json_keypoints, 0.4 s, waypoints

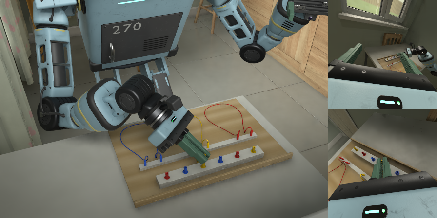R 593 -15 815, 61 54 -57, 66 -75 0, 5. L 436 369 1023, 81 -59 -7, -59 -81 2, 110. Camera 1063 -271 1354, -75 26 -61, 35 94 -2
{"right": {"points": [519.7, -80.3, 883.3, 585.2, -5.8, 814.7, 601.5, -24.2, 814.6]}, "left": {"points": [339.4, 439.0, 1031.0, 398.2, 316.0, 1024.2, 474.4, 421.3, 1021.1]}}

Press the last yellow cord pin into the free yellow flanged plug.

{"right": {"points": [520.8, -80.4, 884.4, 581.3, -1.4, 814.8, 606.2, -29.5, 814.5]}, "left": {"points": [340.2, 439.0, 1030.9, 399.0, 316.0, 1024.1, 475.1, 421.3, 1020.9]}}
